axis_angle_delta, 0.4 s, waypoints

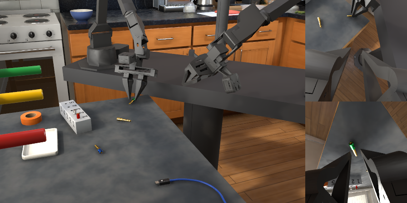R 317 -171 23, 42 4 -90, -7 100 1, 20. L 335 34 111, -18 -63 -76, -96 28 -1, 23. Camera 1178 315 433, -83 -39 -40, -43 90 0

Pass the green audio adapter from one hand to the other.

right position: 0.0 -0.1 0.0; gripper: 0.0
left position: 0.0 0.0 0.0; rotation: -0.59 0.05 0.80 0.1
